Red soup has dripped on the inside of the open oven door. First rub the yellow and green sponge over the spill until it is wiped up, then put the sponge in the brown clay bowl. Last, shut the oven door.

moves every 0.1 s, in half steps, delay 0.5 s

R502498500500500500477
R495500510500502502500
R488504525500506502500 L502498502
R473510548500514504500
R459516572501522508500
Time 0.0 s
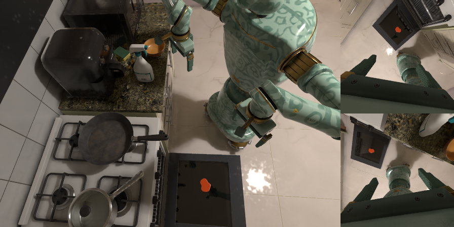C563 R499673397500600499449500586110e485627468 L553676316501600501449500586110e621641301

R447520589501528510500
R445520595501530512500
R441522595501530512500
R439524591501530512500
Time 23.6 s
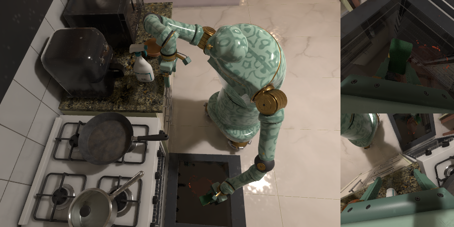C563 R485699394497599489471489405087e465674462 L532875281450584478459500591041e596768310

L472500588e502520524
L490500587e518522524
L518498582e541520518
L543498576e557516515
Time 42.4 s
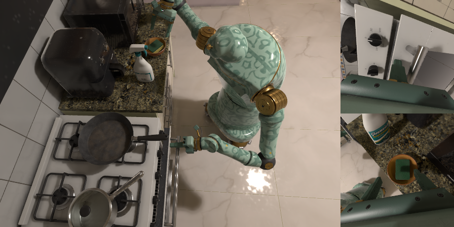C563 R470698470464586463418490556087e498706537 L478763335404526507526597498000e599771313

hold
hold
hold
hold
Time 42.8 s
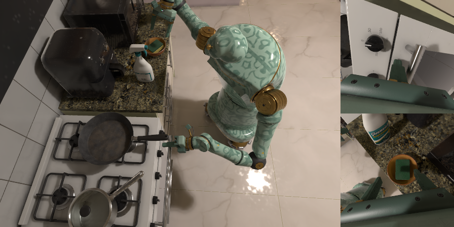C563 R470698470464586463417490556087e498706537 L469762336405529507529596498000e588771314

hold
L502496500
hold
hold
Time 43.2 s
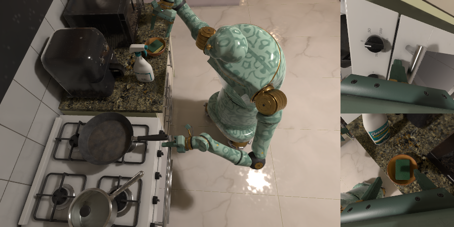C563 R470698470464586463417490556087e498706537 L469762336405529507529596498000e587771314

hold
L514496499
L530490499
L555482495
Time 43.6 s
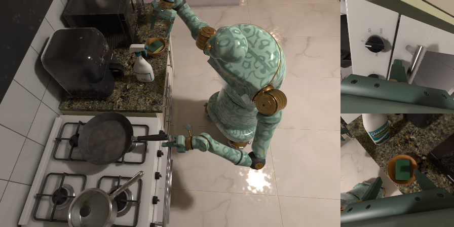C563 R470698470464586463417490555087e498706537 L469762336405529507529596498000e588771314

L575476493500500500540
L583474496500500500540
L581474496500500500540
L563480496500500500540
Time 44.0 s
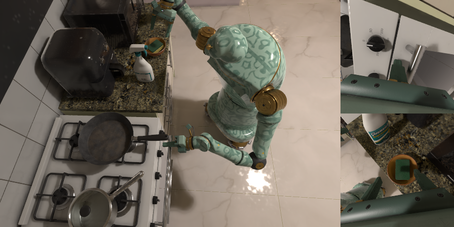C563 R470698470464586463417490556087e498706537 L471761336405529507529596498000e588771314

L538488498500500500538
L518494500
L506496501
hold
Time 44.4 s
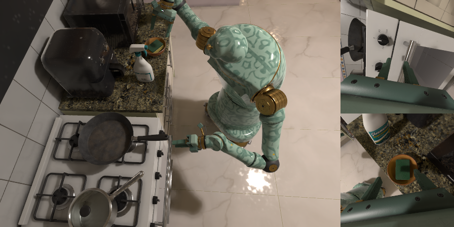C563 R470698470464586463417490555087e498706537 L487757334405529507529596498042e602767309

hold
hold
hold
hold
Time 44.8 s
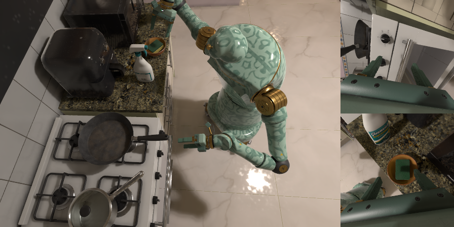C563 R470698470464586463417490556087e498706537 L494754334405529507529596498080e611763307

hold
hold
hold
hold
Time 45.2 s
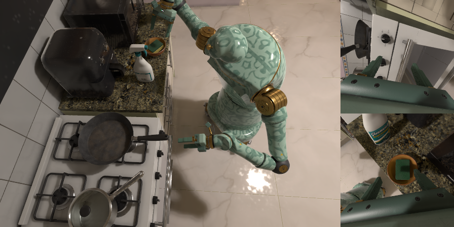C563 R470698470464586463417490556087e498706537 L494754334405529507529596498080e611763307

hold
hold
hold
hold
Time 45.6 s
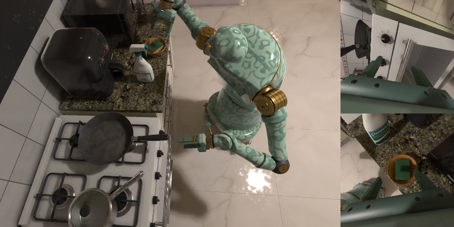C563 R470698470464586463417490556087e498706537 L494754334405529507529596498080e611763307

hold
hold
hold
hold
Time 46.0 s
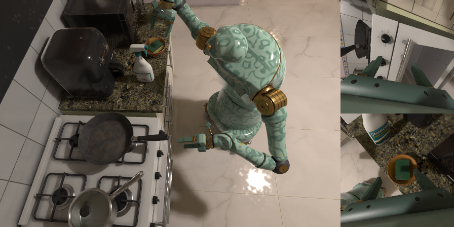C563 R470698470464586463417490556087e498706537 L494754334405529507529596498080e611763307

hold
hold
hold
hold
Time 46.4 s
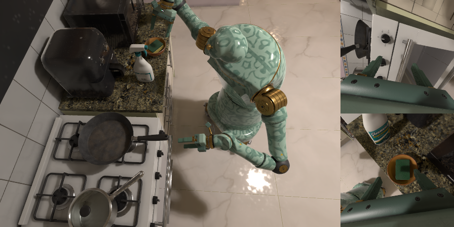C563 R470698470464586463417490556087e498706537 L494754334405529507529596498080e611763307

done
